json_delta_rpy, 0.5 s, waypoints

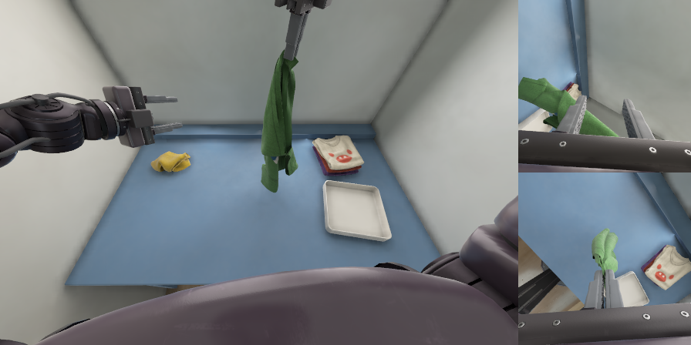R 527 -141 551, 8 9 -99, 73 -68 0, 2. L 526 139 435, 67 -62 -42, 48 -8 88, 49. Base. Camera 128 -10 690, 59 -9 -80, -16 -99 0

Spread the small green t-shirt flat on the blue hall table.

{"right": {"position": {"x": -1.2, "y": 0.8, "z": -0.4}, "rotation": {"roll": 0.7, "pitch": -0.4, "yaw": -0.1}, "grip": 0.04}, "left": {"position": {"x": 1.0, "y": 0.3, "z": -0.1}, "rotation": {"roll": -0.2, "pitch": -0.1, "yaw": -0.1}}, "base": {"forward": -0.1, "left": -0.1, "turn_left": 0.0}}
